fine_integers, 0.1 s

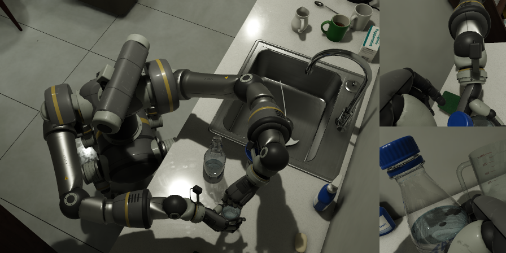R 723 264 1013, -23 85 -47, 97 26 0, 45, tips 13 12 105, 17 75 108, 4 65 106, -10 73 102, -23 75 92. L 723 250 1147, 0 0 -100, -25 97 0, 28, tips 13 -11 105, 13 -67 105, 5 -36 63, -8 -34 55, -18 -33 50. Camera 1069 -4 2229, -49 16 -86, 32 95 0
72280,26434,101265,-13123,-17159,-7921,4538,1262,1182,10509,1685,7471,10785,409,6489,10618,-1045,7255,10222,-2332,7489,9177,72299,24987,114746,-4020,31112,38,2796,1286,-1106,10451,1281,-6698,10521,534,-3627,6257,-814,-3417,5530,-1788,-3309,5007

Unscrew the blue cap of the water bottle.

72251,26538,100956,-13131,-17142,-7888,3070,1637,5691,9100,1619,5472,10785,402,5287,10315,-1045,6761,10222,-2328,7570,9151,72302,24979,113246,-4036,31114,25,2745,1286,-1206,10451,1282,-6716,10518,533,-3619,6257,-815,-3414,5477,-1749,-3317,4960
